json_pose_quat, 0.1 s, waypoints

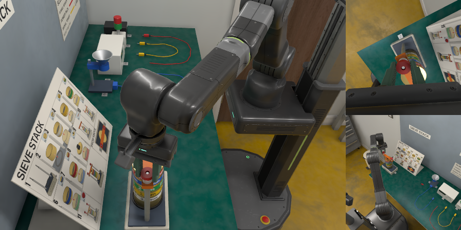R 495 513 1062, 0 0 -100, 94 -34 0, 28. Base. Camera 485 902 1602, -7 -73 -68, -100 3 6
{"arm": {"position": [0.495, 0.513, 1.062], "rotation": [0.001, 0.818, 0.575, -0.001], "gripper": 0.028}, "base": [0.000, 0.000, 0.000]}

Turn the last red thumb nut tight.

{"arm": {"position": [0.495, 0.513, 1.063], "rotation": [0.001, 0.831, 0.556, -0.002], "gripper": 0.034}}
